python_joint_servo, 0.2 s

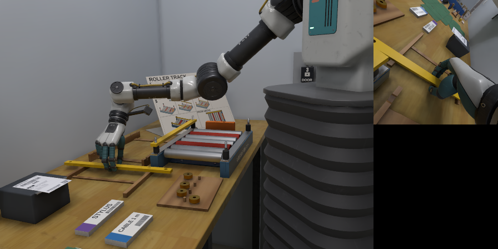R joints 32 33 54 65 -79 -76, 502 -428 23, 2 2 -100, 59 80 3, 31, tips 15 24 124, 23 70 125, 7 70 125, -10 40 66, -22 39 60. Torso joints 409. Base. Camera 596 598 380, -31 -92 -22, -94 33 -4
arm.servo_j([0.553, 0.584, 0.944, 1.143, -1.379, -1.331])
arm.gripper.move(0.031)
arm.move_thumb(0.015, 0.024, 0.124)
arm.move_index(0.023, 0.070, 0.125)
arm.move_middle(0.007, 0.070, 0.125)
arm.move_ring(-0.010, 0.040, 0.066)
arm.move_little(-0.022, 0.039, 0.060)
torso.move(0.409)
base.move(0.000, 0.000, 0.000)

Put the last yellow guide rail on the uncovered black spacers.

arm.gripper.move(0.026)
arm.move_thumb(0.015, 0.030, 0.124)
arm.move_index(0.023, 0.064, 0.125)
arm.move_middle(0.007, 0.064, 0.125)
arm.move_little(-0.021, 0.039, 0.060)
